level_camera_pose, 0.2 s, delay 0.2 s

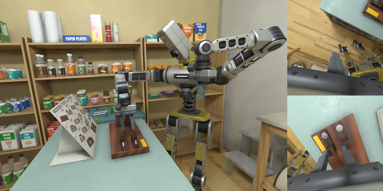R -95 315 730, 7 100 -1, -100 7 -1, 40. L 251 152 648, 0 100 0, -43 0 90, 0. Base. Camera 439, -1 20 98, 100 4 0
R476579433507600499400507499040 L563538412500600500457500590000 B500500500

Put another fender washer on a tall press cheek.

R458578455519598496412519543040
